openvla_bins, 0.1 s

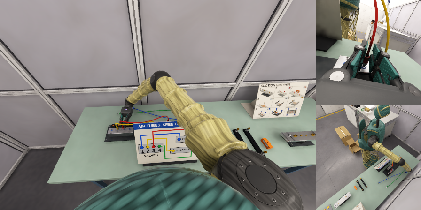R -260 143 884, -7 75 -66, -100 -4 5, 15. Base. Head -30 46. Camera 835, 0 -69 -72

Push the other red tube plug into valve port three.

128 130 130 128 128 128 0 128 128 128 128 128
